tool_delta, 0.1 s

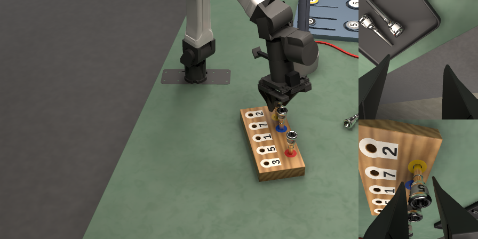R 177 995 1143, 13 96 -23, 87 0 50, 38. L 558 962 1026, -18 92 -35, 91 29 30, 75. Camera 1068, -5 67 74, 100 7 0

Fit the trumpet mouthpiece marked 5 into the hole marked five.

R501500502
